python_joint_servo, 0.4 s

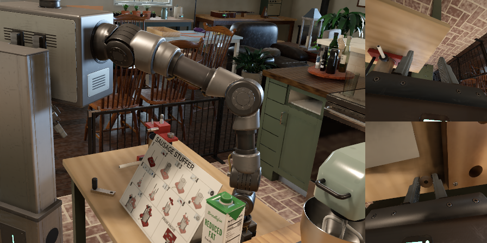R joints 26 78 -126 78 9 1 -138, 65 -668 21, 0 0 -100, 82 -57 0, 28. L joints 44 47 -126 138 49 -70 38, 298 185 175, 43 -25 -87, 50 87 0, 56. Torso joints 929. Base. Camera -951 -851 852, 87 34 -36, 38 -92 7
right.servo_j([0.450, 1.367, -2.193, 1.366, 0.163, 0.016, -2.416])
right.gripper.move(0.028)
left.servo_j([0.776, 0.813, -2.208, 2.416, 0.850, -1.215, 0.667])
left.gripper.move(0.056)
torso.move(0.929)
base.move(0.000, 0.000, 0.000)

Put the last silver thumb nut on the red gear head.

right.servo_j([0.639, 1.522, -2.097, 1.510, -0.117, 0.022, -2.553])
right.gripper.move(0.000)
left.servo_j([0.790, 0.809, -2.221, 2.415, 0.843, -1.215, 0.684])
